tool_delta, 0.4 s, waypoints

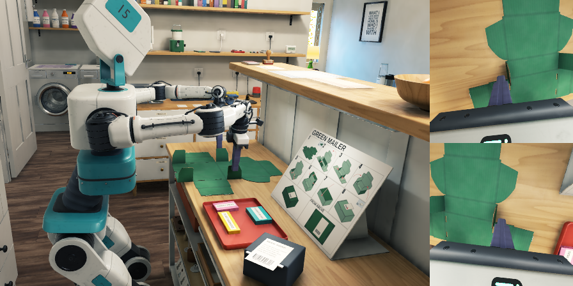R 98 534 1406, -4 98 17, 21 18 -96, 0. L 38 535 1680, 4 98 -17, 22 -18 -96, 0. Base. Camera 1400, 1 29 96, 100 -3 0

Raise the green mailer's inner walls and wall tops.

R430562502492500500540 L429437502508500501540 B500500500
